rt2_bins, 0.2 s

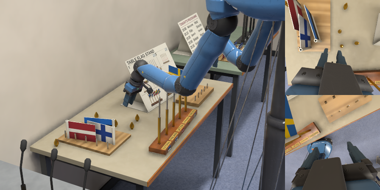R 519 -373 1033, 0 0 -100, 0 -100 0, 94. L 652 157 948, 35 9 -93, 10 -99 -5, 31. Base. Camera -774 1552 1865, 63 -66 -40, -73 -69 -1

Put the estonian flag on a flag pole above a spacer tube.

0 128 128 128 128 128 128 0 140 160 111 126 115 141 172 128 128 128
